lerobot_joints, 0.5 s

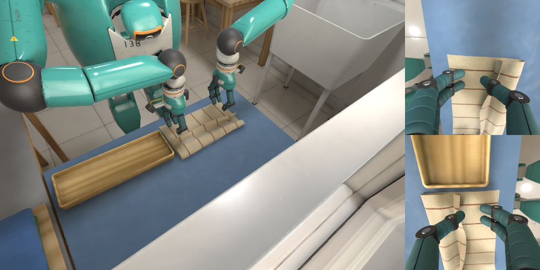R joints 77 33 -80 110 -109 83 93, 340 -21 42, 0 0 -100, -100 1 0, 25, tips 0 -22 145, 12 20 146, -12 21 146. L joints 69 59 -78 124 -110 78 82, 334 168 44, 0 0 -100, 100 1 0, 26, tips 0 22 145, 12 -21 147, -12 -21 146. Torso joints 484. Base. Camera 775 -249 615, -49 38 -78, 57 82 5
{"right_j1.pos": 76.6, "right_j2.pos": 33.0, "right_j3.pos": -80.4, "right_j4.pos": 109.8, "right_j5.pos": -108.5, "right_j6.pos": 83.0, "right_j7.pos": 93.5, "right_grip.pos": 20, "right_thumb_x.pos": 0.0, "right_thumb_y.pos": -21.8, "right_thumb_z.pos": 145.4, "right_index_x.pos": 11.5, "right_index_y.pos": 20.5, "right_index_z.pos": 146.3, "right_middle_x.pos": -11.5, "right_middle_y.pos": 20.8, "right_middle_z.pos": 146.4, "left_j1.pos": 68.7, "left_j2.pos": 58.8, "left_j3.pos": -78.4, "left_j4.pos": 124.2, "left_j5.pos": -109.6, "left_j6.pos": 78.4, "left_j7.pos": 81.9, "left_grip.pos": 20, "left_thumb_x.pos": 0.0, "left_thumb_y.pos": 22.0, "left_thumb_z.pos": 145.3, "left_index_x.pos": 11.5, "left_index_y.pos": -21.0, "left_index_z.pos": 146.6, "left_middle_x.pos": -11.5, "left_middle_y.pos": -20.6, "left_middle_z.pos": 146.2, "t1.pos": 484.2, "forward.pos": 0.0, "left.pos": 0.0, "turn_left.pos": 0.0}

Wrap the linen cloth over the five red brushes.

{"right_j1.pos": 76.3, "right_j2.pos": 32.7, "right_j3.pos": -80.9, "right_j4.pos": 115.1, "right_j5.pos": -109.5, "right_j6.pos": 84.9, "right_j7.pos": 99.0, "right_grip.pos": 20, "right_thumb_x.pos": 0.0, "right_thumb_y.pos": -21.7, "right_thumb_z.pos": 145.4, "right_index_x.pos": 11.5, "right_index_y.pos": 20.6, "right_index_z.pos": 146.2, "right_middle_x.pos": -11.5, "right_middle_y.pos": 20.5, "right_middle_z.pos": 146.3, "left_j1.pos": 68.1, "left_j2.pos": 60.0, "left_j3.pos": -79.0, "left_j4.pos": 130.3, "left_j5.pos": -111.1, "left_j6.pos": 79.4, "left_j7.pos": 86.7, "left_grip.pos": 20, "left_thumb_x.pos": 0.0, "left_thumb_y.pos": 22.2, "left_thumb_z.pos": 145.2, "left_index_x.pos": 11.5, "left_index_y.pos": -21.1, "left_index_z.pos": 146.5, "left_middle_x.pos": -11.5, "left_middle_y.pos": -20.7, "left_middle_z.pos": 146.1, "t1.pos": 484.4, "forward.pos": 0.0, "left.pos": 0.0, "turn_left.pos": 0.0}
